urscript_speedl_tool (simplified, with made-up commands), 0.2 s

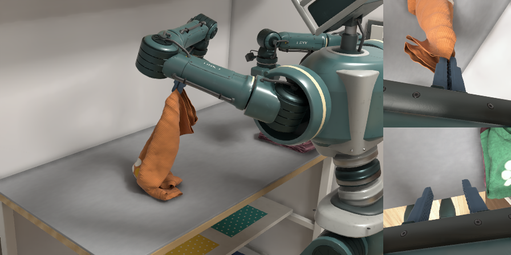R 260 565 1684, 0 100 -1, 67 1 75, 51. L -25 475 1493, -33 93 18, -82 -37 43, 3. Base. Camera 1545, 1 37 93, 100 -4 0

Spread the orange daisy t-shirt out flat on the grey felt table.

right: speedl(in_tool([0.000, 0.000, 0.000, 0.00, 0.00, 0.00]), a=5)
right: rq_move(137)
left: speedl(in_tool([0.000, 0.000, 0.000, 0.00, 0.00, 0.00]), a=5)
left: rq_move(255)
set_base([0.000, 0.000, 0.00])
